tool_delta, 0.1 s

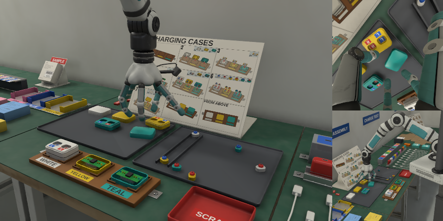R -61 300 805, 0 100 -1, -63 -1 -77, 69, tips 0 -43 147, 113 -37 129, 25 35 147, -25 34 147, -113 -37 129. Base. Camera 370, 1 35 94, 100 -2 0

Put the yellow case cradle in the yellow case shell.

R506460507501500503499t500500500i500500500m499500500r500500500l499499499 B500500500
